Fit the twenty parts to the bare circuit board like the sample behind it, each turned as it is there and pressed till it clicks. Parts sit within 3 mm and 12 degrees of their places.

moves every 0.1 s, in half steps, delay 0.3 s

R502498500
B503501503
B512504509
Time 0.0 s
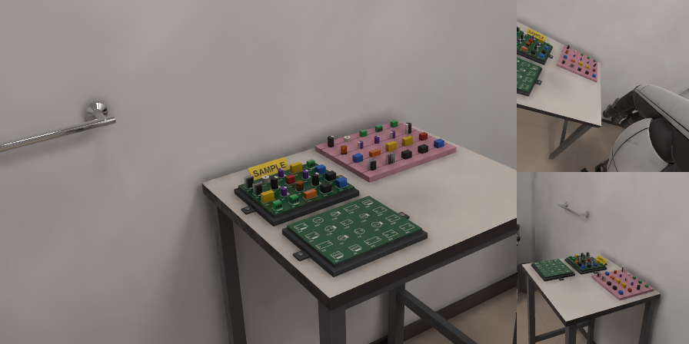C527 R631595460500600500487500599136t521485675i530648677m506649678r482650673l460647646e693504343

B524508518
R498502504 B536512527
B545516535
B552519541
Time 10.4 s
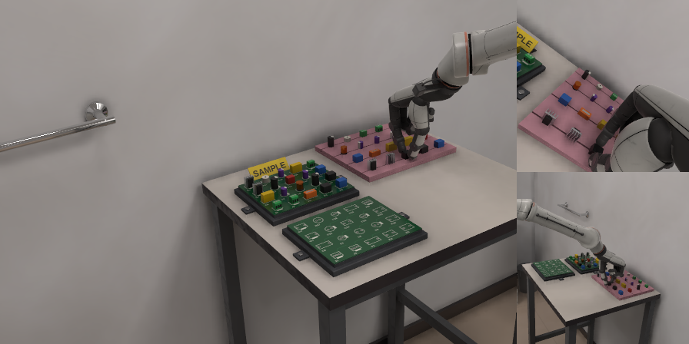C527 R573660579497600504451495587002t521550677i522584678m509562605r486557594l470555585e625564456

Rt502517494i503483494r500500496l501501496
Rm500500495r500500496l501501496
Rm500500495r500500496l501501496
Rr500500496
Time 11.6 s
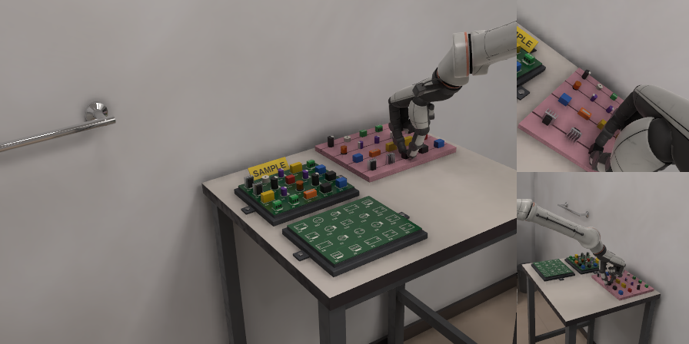C527 R573660579497600504451495587000t522552676i523583677m509562592r486558582l470558574e625564456

R507498486
R507498488m500501499r499502499
R506498490
R506498492
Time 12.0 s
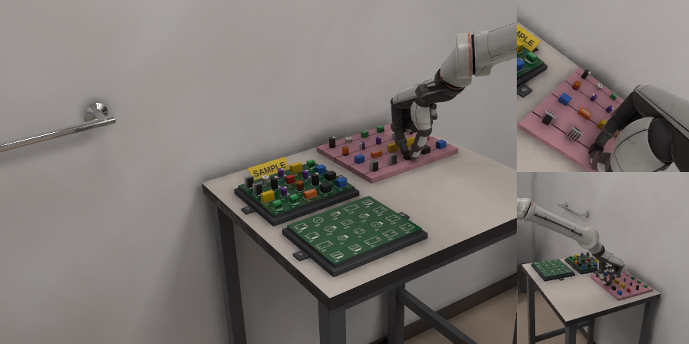C527 R574660577497600504451495587000t522552676i523583678m509563590r486560580l469559572e626563455

hold
R502498498
hold
hold
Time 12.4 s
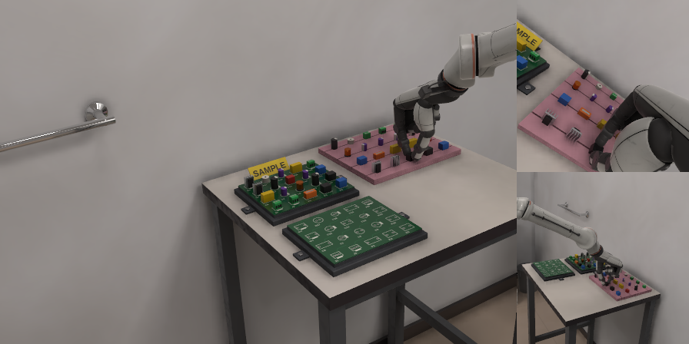C527 R575660575497600504451495587000t522552676i523583677m510564589r485561579l469560572e626562453

R500482498
R500464496
R497448484
R490444466
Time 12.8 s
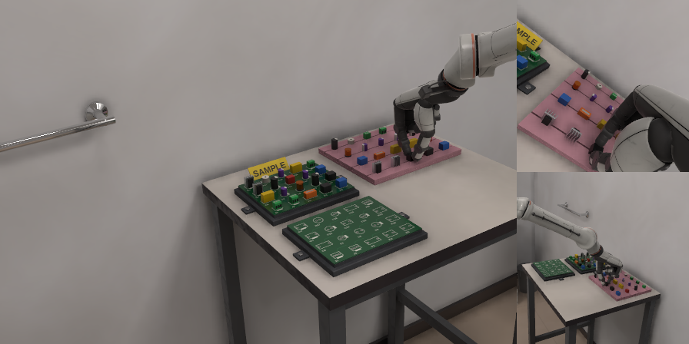C527 R575660575497600504451495587000t522552676i523583677m510564589r485561579l469560572e627562453

R479458431
R469478395
R462494380500502500500
R462498378
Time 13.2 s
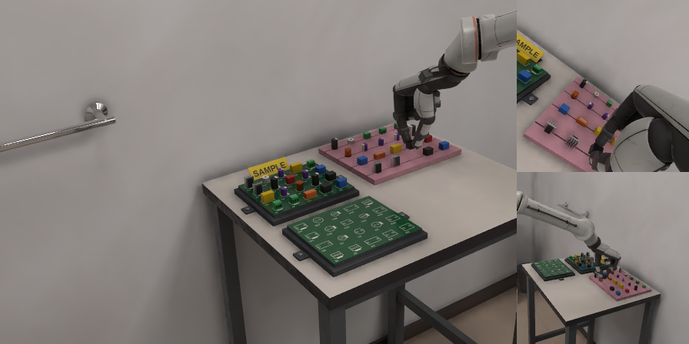C527 R573650570497600505451494587000t522552676i523583677m510564589r485561579l469560572e628559448

R462500378
R462500380
R462500380496502498500
R462500378
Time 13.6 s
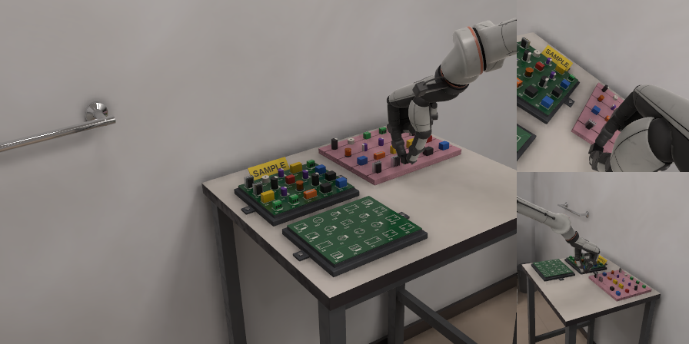C527 R565648545497600506453493588000t522552676i523583677m510564589r485561579l469560572e630551430

R462500380
R464502384t503515495
R467502391498500500500
R472506407
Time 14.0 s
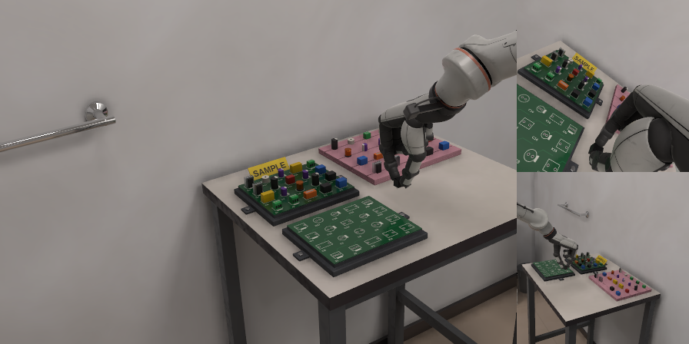C527 R556648519497600506454494588000t522552676i523583677m510564589r485561579l469560572e636548414

R479518435496500500500
R488532459
R495534480
R498526494498500500500
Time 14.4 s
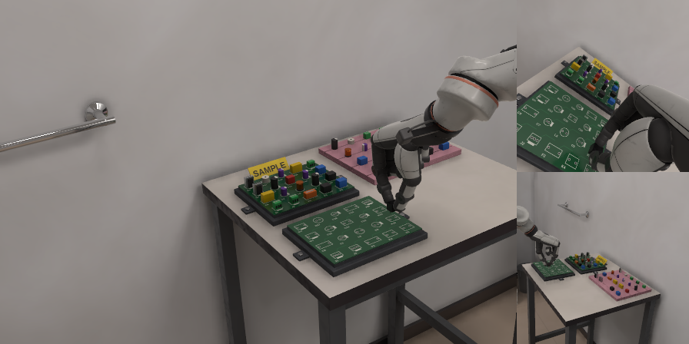C527 R549649498497600506454493589000t522552676i523583677m510564589r485561579l469560572e643547405

R500512498
hold
hold
hold
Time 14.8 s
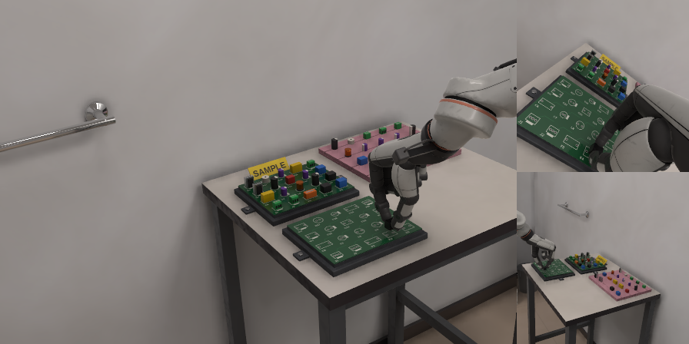C527 R548655494498600505454495589000t522552676i523583677m510564589r485561579l469560572e642547406

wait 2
R502500502
R502500504
hold
R502498500
hold
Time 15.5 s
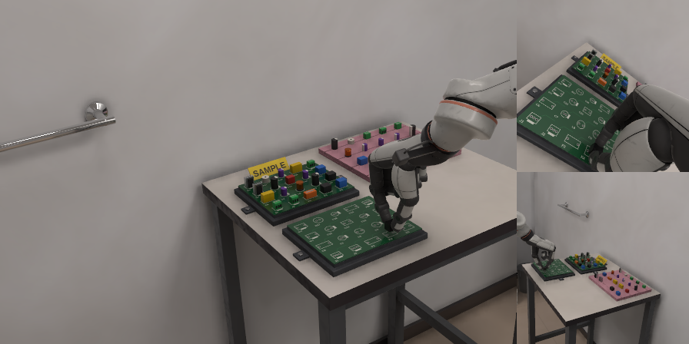C527 R548655494498600505454495589000t522552676i523583677m510564589r485561579l469560572e642547406

hold
R500500500
R498502500500498500500
R498504500
R500504500
R502504500
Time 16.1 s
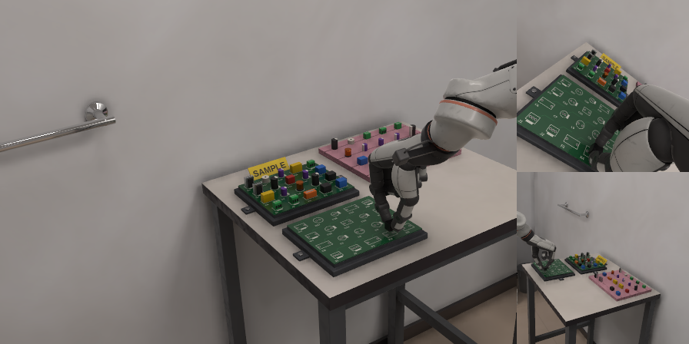C527 R548655495498600505454495589000t522552676i523583677m510564589r485561579l469560572e642547406

R502504500
R502504500
R502504500
hold
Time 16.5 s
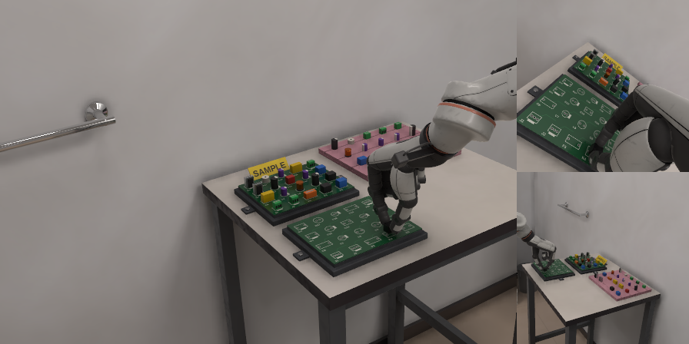C527 R547657495498600504453495588000t522552676i523583677m510564589r485561579l469560572e641547407

hold
hold
Rt504527490i504473489m500499502r500500501l501499501
Rt506542481i507459480
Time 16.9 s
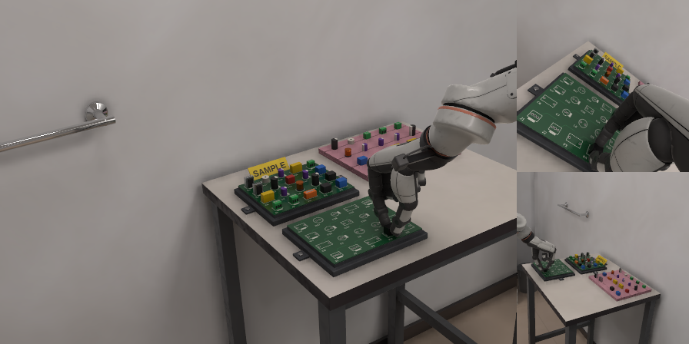C527 R547658495498600504453495588000t522552676i523583677m510564589r485561579l469560572e640547407

R502502498t506545478i508457477m500500501
R502508498t507545478
R502512498m500501499r500500499l500501500
R504516498
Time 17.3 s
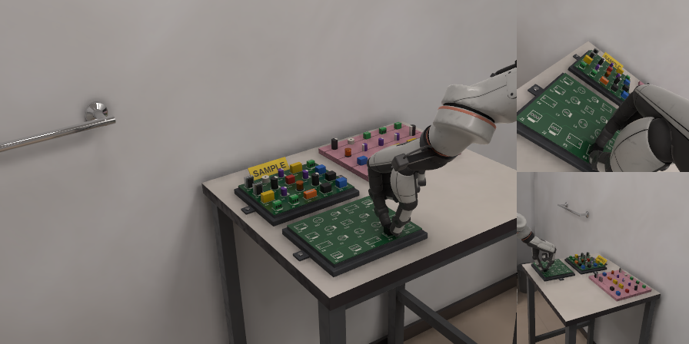C527 R547658495498600504453495588000t522553676i523582677m510563590r485561580l469559573e640547407

R504520496i509456477
R504524496
R506528496t505544478r500501499
R508532496
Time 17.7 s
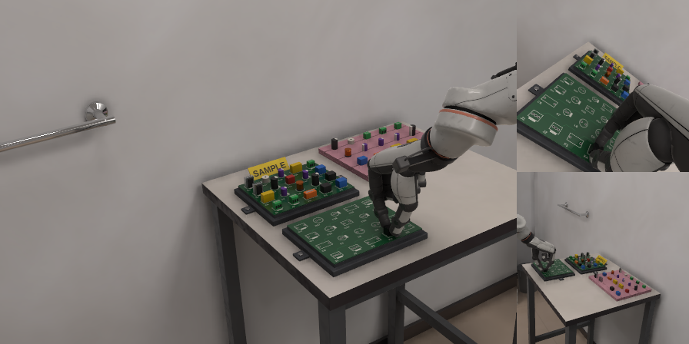C527 R547658494497600505453494588000t522554676i523582677m510564589r486561580l469560572e640547407

R506532496
R506530496
R504522498
R504512500
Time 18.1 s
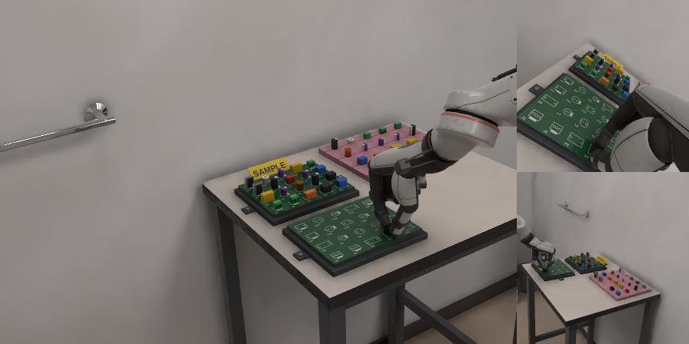C527 R547659494496600506453493588000t522554675i522583677m510564589r486561579l468560572e640547407

R502502502
R502494502
R502492502
hold
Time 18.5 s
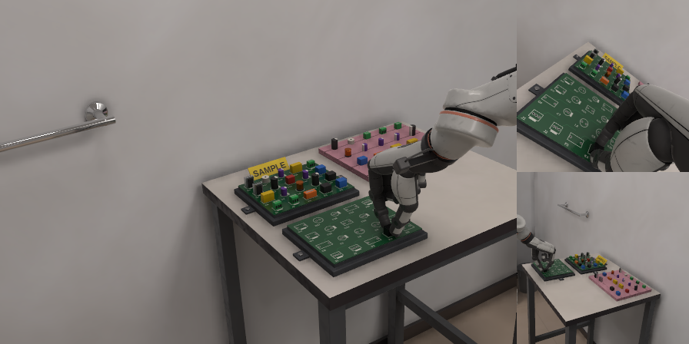C527 R547658494497600505453494588000t522554675i522583677m510564589r486561579l468560572e641547407

hold
R502496500t504534485i507466485
Rt501512496i502488496
R502498502t500499500i500501500
R502498502t500499500i500501500
Rt500499500i500502500
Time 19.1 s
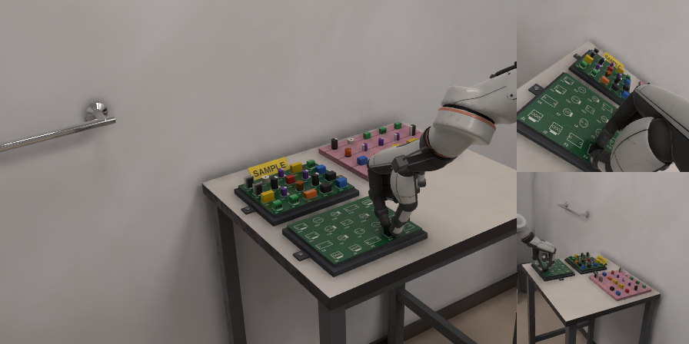C527 R547658494498600504453495588000t522554676i522583678m510564589r486561579l468560572e640547407

Rt500499500i500502500
R502496500t500501499i500500499
R502480502
R502466508i500498500
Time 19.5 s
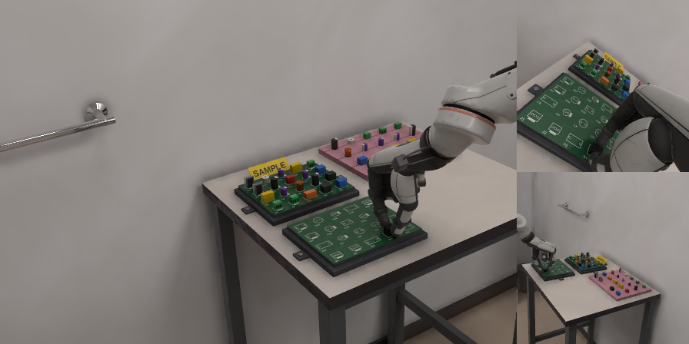C527 R547658495498600504453495588003t522550676i522585678m510564589r486561579l468560572e640547407

R506466536t499499501i499502501m499498516r500496514l502496512
R507476566t500506499i501495499m499497514r500496512l502496510
R510488594t499497501i499500501m499499513r500497512l501497510
R513494611500498500500i500500501m500500503r500500503l500500503
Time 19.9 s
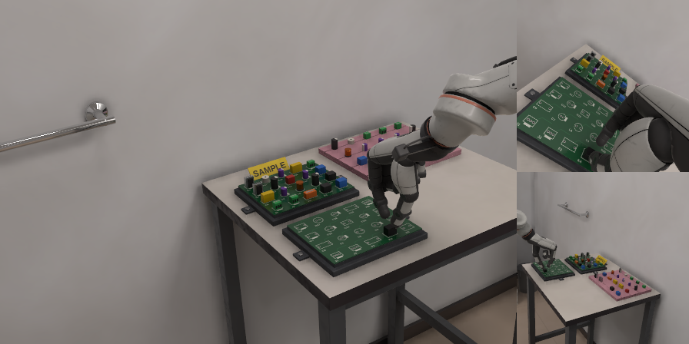C527 R548653496497600505453495588002t522551675i523584677m510564590r486561580l469559573e642547406

R514498621m500500502r500500502l500500502
R514498619i500501500m500500501
R514498619
R516498619504500502500
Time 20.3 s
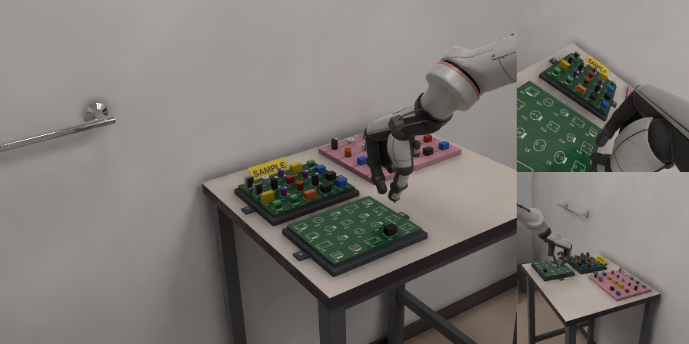C527 R550651518498600503452496588003t521549676i522585679m509562605r486557593l470555584e635548414

R516500619
R516500621
R514498619502500502500
R514498617502498502500
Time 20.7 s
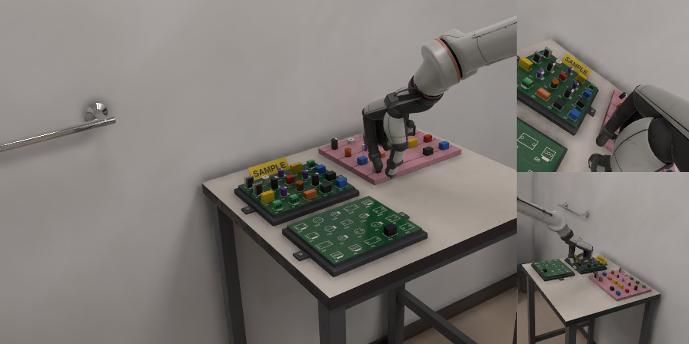C527 R553651543498600503452496587004t521548677i522585678m509562605r486557594l470555585e627552429

R511498604
R510500586
R507502560
R504508538
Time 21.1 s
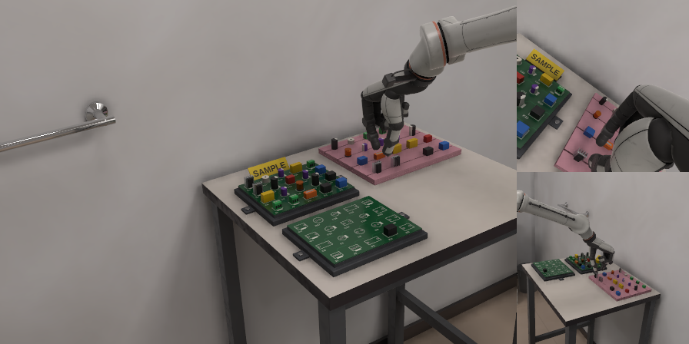C527 R556651569497600503451496587004t521548677i522585678m509562605r486557594l470555585e621560448

R503506518
hold
hold
R500498498502500500500
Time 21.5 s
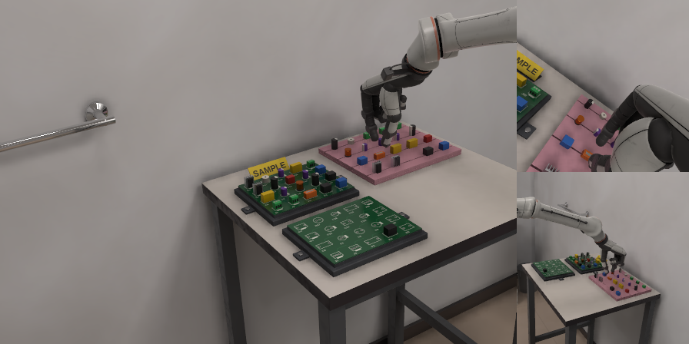C527 R557652581497600503451496587004t521548677i522585678m509562606r486557594l470555585e619568458

R500500498
R502510498
R502520498
R502530498
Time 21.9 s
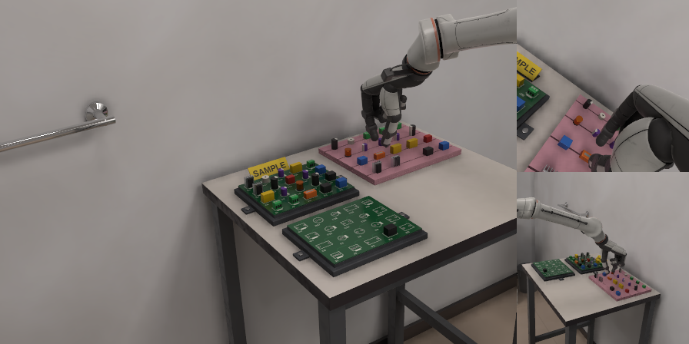C527 R557652581497600504451495587004t521548677i522585678m509562606r486557594l470555585e619568459

R502530498
R502524498
R502516498
hold
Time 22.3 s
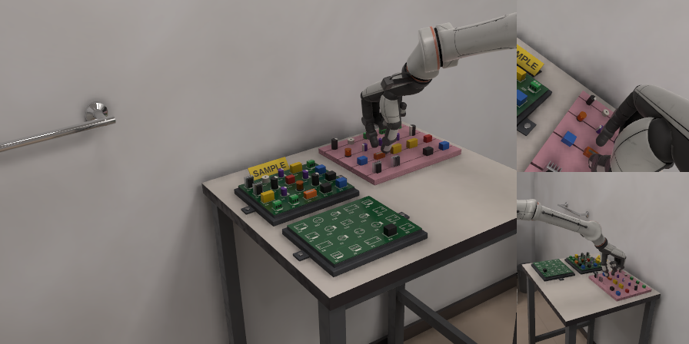C527 R557657581497600504451495587004t521548677i522585678m509562606r486557594l470555585e619568459

hold
R500498500
Rt500505500i500495500
hold
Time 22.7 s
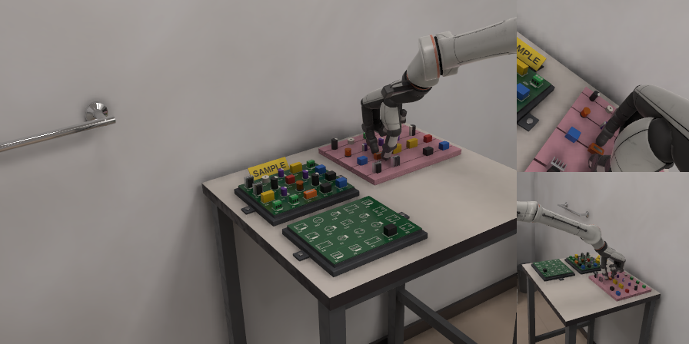C527 R558661581497600504451495587004t521548677i522585678m509562606r486557594l470555585e619569460

R502498498t500505500i500494500
Rt500501499i500498499
Rt501505498i501493497m500500498r500500499l500500499
Rt501510497i502489496m500499495r500500496l501500496
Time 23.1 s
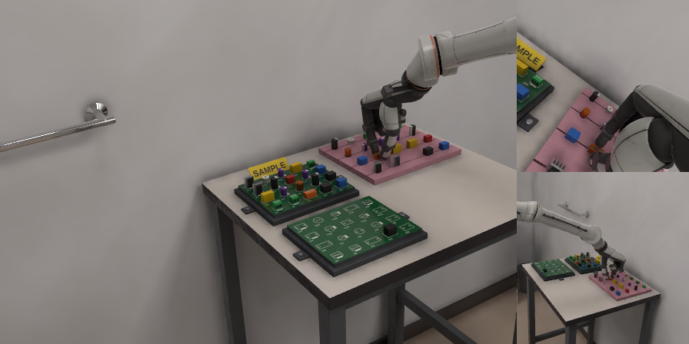C527 R557661581497600504451495587000t521551677i522582679m509562605r486557594l470555585e618569460

Rt501513496i502488496l501501496
Rm500500495r500500496l502501496
Rm500500495r500500496l501501496
Rr500500496
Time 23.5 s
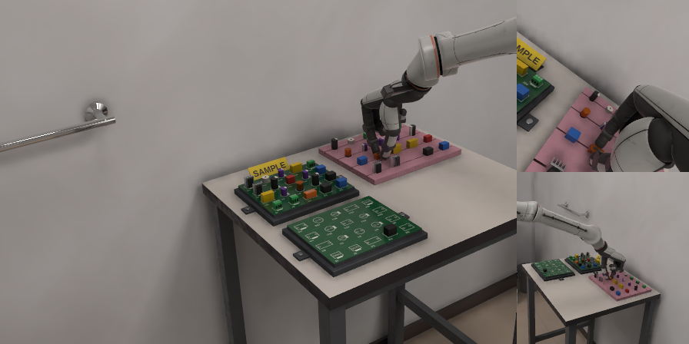C527 R557661581497600504451495587000t521552676i523580678m509561602r486557591l470555582e619569460

Rm500500496r500501496l500500497
Rm500500496r500501496l500501497
hold
Rt502512496m500500496r499501496l500501497
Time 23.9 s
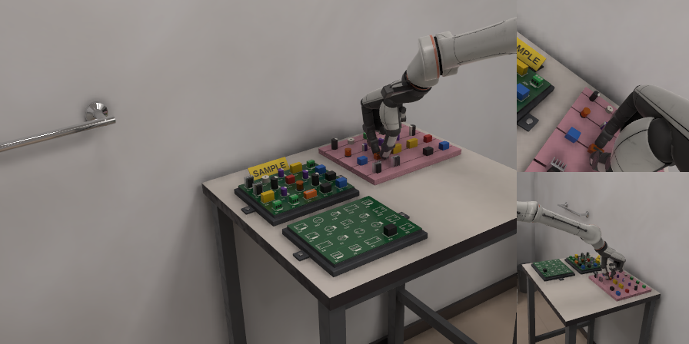C527 R557661581497600504451495587000t521552676i523580678m509562597r486557586l470557578e619569460

hold
Rm500501496r499501497l500501498
hold
Rm500502498r500502499l500501499
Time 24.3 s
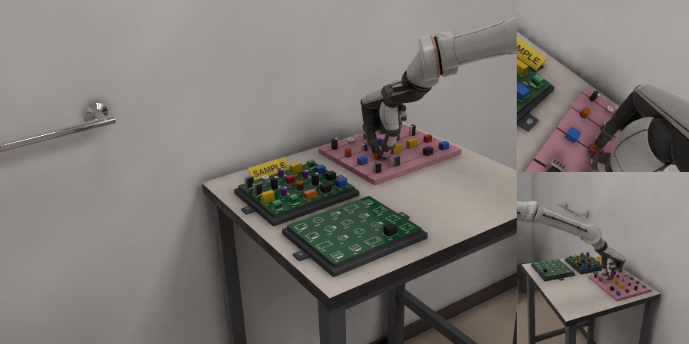C527 R557661581497600504451495587000t521552676i523580678m509562593r486558582l470558574e619569460

R502498496
hold
R500494498
R500484498
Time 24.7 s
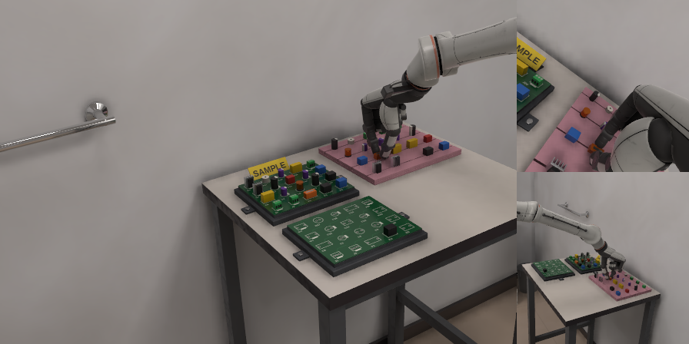C527 R557661581497600504451495587000t521552676i523580678m509564589r486560580l469559573e619569460

R502468496
R499450486
R494442468
R489458432
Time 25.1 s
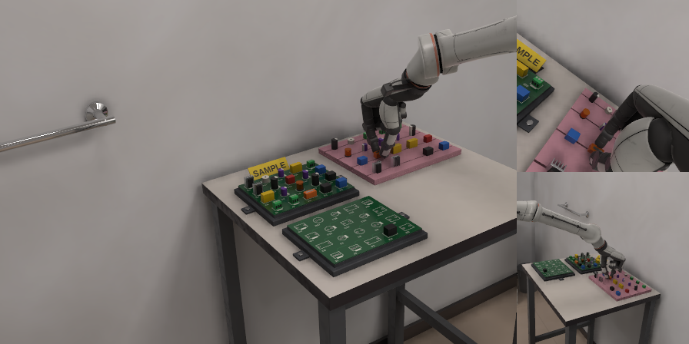C527 R557659581497600504451495587000t521552676i523580678m509564589r486560580l469559573e619569460

R483478401500502500500
R478492385
R478498381498502498500
R478500381498502498500
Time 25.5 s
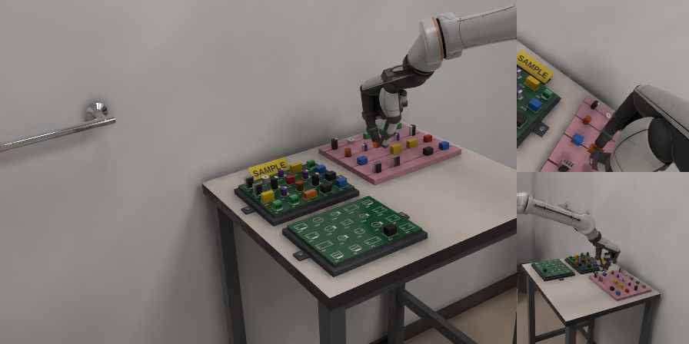C527 R555649571497600505451494587000t521552676i523580678m509564589r486560580l469559573e620563452

R478500383498502498500
R478500381
R478500381
R480500381496502500500
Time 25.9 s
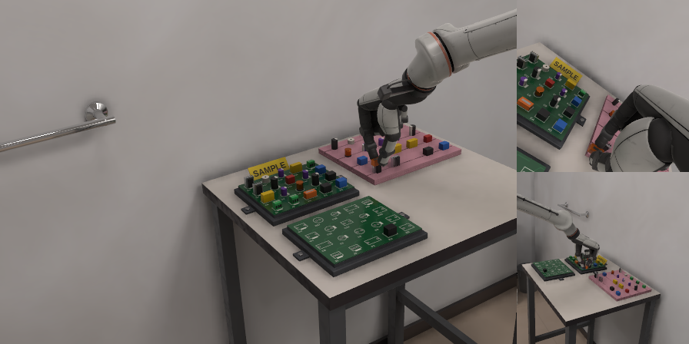C527 R550649545497600506453494588000t521552676i523580678m509564589r486560580l469559573e624554434

R480500383
R478500381
R478500385498502498500
R481502393
